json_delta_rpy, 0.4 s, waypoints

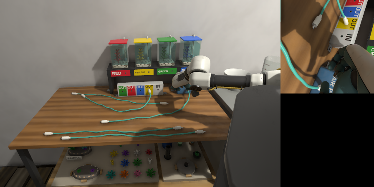R 375 -525 56, -6 -69 -72, 97 13 -21, 14, tips 17 27 106, 17 67 108, 6 43 74, -10 40 66, -22 39 59. Base. Camera 159 251 466, 46 -75 -48, -86 -51 -4

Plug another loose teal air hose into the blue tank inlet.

{"arm": {"position": {"x": 20.6, "y": 32.2, "z": 2.4}, "rotation": {"roll": -1.5, "pitch": -4.4, "yaw": -26.4}, "grip": 0.15, "thumb": {"thumb_x": -0.3, "thumb_y": 0.1, "thumb_z": 0.3}, "index": {"index_x": 0.0, "index_y": 0.0, "index_z": -0.1}, "middle": {"middle_x": 0.0, "middle_y": 0.0, "middle_z": -0.3}, "ring": {"ring_x": 0.1, "ring_y": 0.3, "ring_z": 0.0}, "little": {"little_x": 0.5, "little_y": 0.1, "little_z": -0.1}}, "base": {"forward": 0.0, "left": -0.1, "turn_left": 0.0}}
